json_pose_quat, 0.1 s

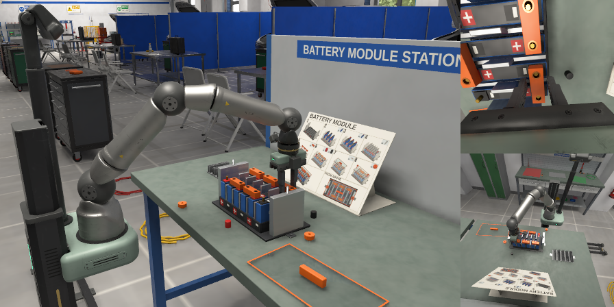R 564 -311 115, 0 0 -100, 100 -1 0, 36. Base. Camera -237 -1271 634, 50 81 -31, 85 -53 -2
{"arm": {"position": [0.564, -0.311, 0.115], "rotation": [0.001, 0.711, 0.703, 0.002], "gripper": 0.036}, "base": [0.000, 0.000, 0.000]}

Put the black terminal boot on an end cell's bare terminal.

{"arm": {"position": [0.565, -0.311, 0.135], "rotation": [0.001, 0.713, 0.702, 0.002]}}
